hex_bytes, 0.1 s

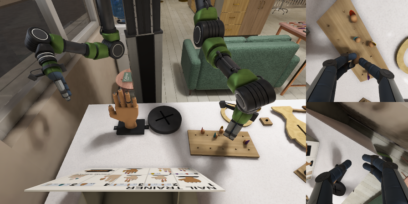R -392 411 483, 12 98 -17, -55 21 81, 25, tips 0 -22 146, 12 21 147, -12 21 147. L 297 511 340, -11 99 -10, 66 15 74, 4, tips 0 11 144, 12 -9 146, -12 -11 146. Camera 584, -2 69 72, 100 3 0

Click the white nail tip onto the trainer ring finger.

800800800800800800CBD8008008008008008008008008008A17417A47ED86F969FFF8007F37F380080E7F380080E7F3
